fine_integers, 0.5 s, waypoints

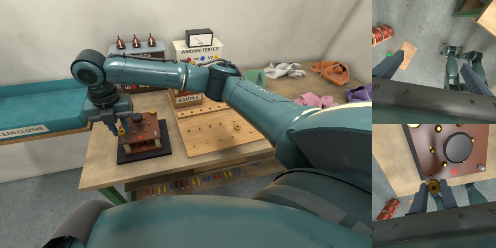R 468 -18 141, 0 0 -100, -29 -96 0, 25. L 332 366 313, 0 0 -100, 0 -100 0, 110. Base. Head -30 48. Camera 98 -39 513, 58 -34 -74, -50 -87 0
46824,-1779,14108,-31062,4656,47,2479,33210,36581,31255,-31413,-24,-19,11000,0,0,0,-5219,8316

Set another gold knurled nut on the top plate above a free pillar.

47143,-1110,14137,-31013,4633,-10,29,33204,36533,31275,-31424,-22,-21,11000,8,-9,-3,-5216,8316
